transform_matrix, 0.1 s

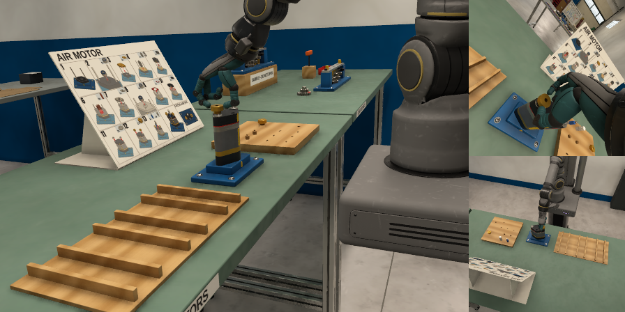R 452 8 139, 0 1 -100, 100 -6 0, 18, tips 14 18 91, 14 61 92, 6 37 63. Base. Camera 50 783 306, 41 -86 -29, -91 -42 -5
matrix: 0.059 0.998 -0.003 0.452 0.998 -0.059 0.007 0.008 0.007 -0.003 -1.000 0.139; gripper: 0.018; thumb: 0.014 0.018 0.091; index: 0.014 0.061 0.092; middle: 0.006 0.037 0.063
base: 0.000 0.000 0.000

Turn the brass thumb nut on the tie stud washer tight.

matrix: -0.323 0.946 -0.001 0.453 0.946 0.323 -0.001 0.007 -0.001 -0.001 -1.000 0.136; thumb: 0.014 0.017 0.091; index: 0.014 0.060 0.092
